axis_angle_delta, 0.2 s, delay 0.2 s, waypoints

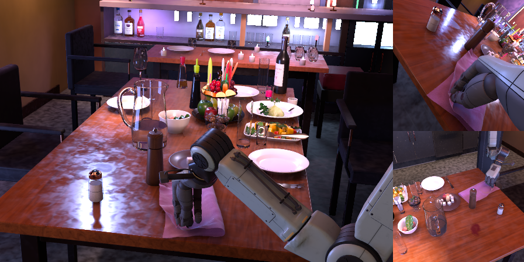R 620 75 27, 0 0 -100, 86 -50 0, 0, tips 20 50 149, 29 63 151, 6 56 148, -16 59 146. Camera -129 836 639, 65 -68 -34, -72 -70 4

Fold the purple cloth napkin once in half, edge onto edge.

position: 1.8 0.3 0.1; rotation: 0.00 0.04 -1.00 3.3; thumb: 0.2 2.2 -0.9; index: -0.2 -1.5 -0.6; middle: 0.0 -0.3 -0.2; ring: 0.0 0.1 0.0
